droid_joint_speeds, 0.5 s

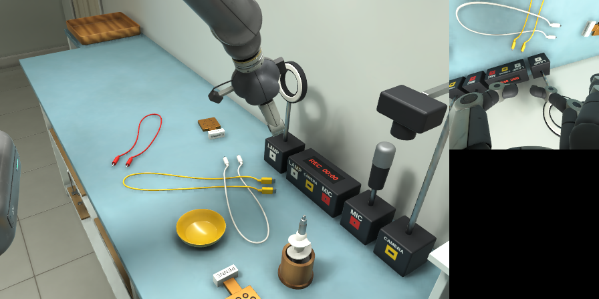R joints -7 29 4 106 0 24 -85, 688 137 215, 39 15 -91, 7 98 19, 21, tips 0 -23 158, 30 125 157, 0 21 160, -30 125 157. Torso joints 795. Base. Camera 317 -575 689, 28 77 -57, 94 -34 0

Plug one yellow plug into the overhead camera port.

[0.00, 0.00, 0.00, 0.00, 0.00, 0.00, 0.00, 0.86, 0.000, 0.000, 0.000, 0.000, 0.000, 0.000, 0.000, 0.000, 0.000, 0.000, 0.000, 0.000, -0.089, 0.000, 0.000, 0.000]
